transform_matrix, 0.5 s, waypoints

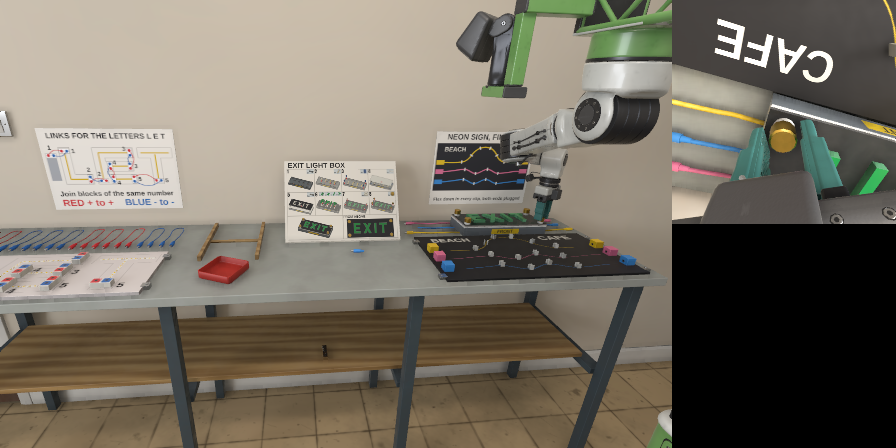R 866 -296 75, 0 0 -100, -47 89 0, 31. Base. Camera -380 633 537, 93 -10 -36, -10 -100 2
matrix: -0.885 -0.465 0.001 0.866 -0.465 0.885 -0.003 -0.296 0.000 -0.003 -1.000 0.075; gripper: 0.031
base: 0.000 0.000 0.000

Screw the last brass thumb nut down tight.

matrix: -0.883 -0.470 -0.001 0.819 -0.470 0.883 0.004 -0.296 -0.001 0.004 -1.000 0.134; gripper: 0.068
